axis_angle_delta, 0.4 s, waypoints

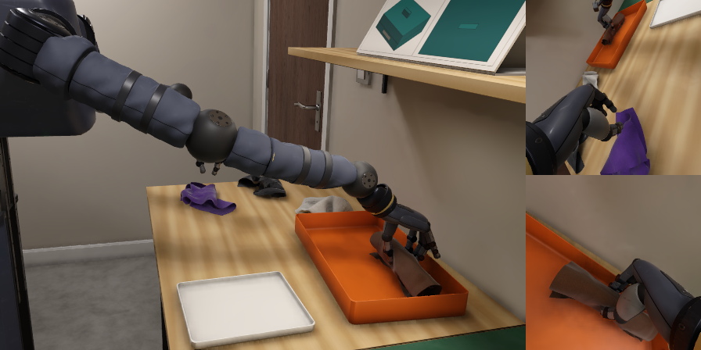R 784 -253 48, 14 0 -99, 99 -3 14, 22, tips 15 10 124, 21 48 125, 4 46 125, -13 48 122, -28 90 109. L 407 207 122, 0 0 -100, -79 62 0, 11, tips 15 -28 124, 16 -65 125, 6 -43 74, -10 -40 66, -22 -39 59. Base. Camera 265 -1173 520, 20 94 -28, 98 -20 2

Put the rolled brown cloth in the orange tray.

right position: -0.1 0.0 0.0; rotation: 0.12 0.99 0.06 0.1; gripper: 0.7; thumb: 0.1 1.4 -0.1; index: 0.0 -0.6 -0.2; middle: 0.0 -0.2 -0.2; ring: 0.0 -0.1 -0.1; little: 0.1 0.0 0.0
left position: 0.0 0.0 0.0; gripper: 1.1; thumb: 0.0 0.0 0.0; index: -0.1 -0.1 0.0; middle: 0.0 0.0 0.0; ring: 0.0 0.0 -0.1; little: 0.0 0.0 -0.1
base: 0.0 0.0 0.0
